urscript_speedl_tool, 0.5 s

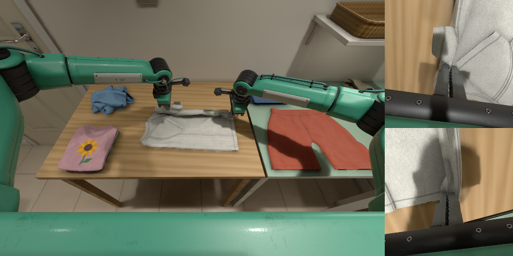R 189 557 502, -1 99 17, 0 -17 99, 2. L -114 520 515, -1 99 17, 0 17 -99, 3. Base. Head 0 53. Camera 602, 0 80 60, 100 0 0

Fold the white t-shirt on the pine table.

speedl(in_tool([0.002, -0.037, 0.004, -0.26, -0.01, 0.01]), a=5) # right
rq_move(243) # right
speedl(in_tool([-0.004, 0.081, 0.021, 0.25, 0.00, 0.00]), a=5) # left
rq_move(254) # left
set_base([0.000, 0.000, 0.000])
set_head([0.00, 0.00])
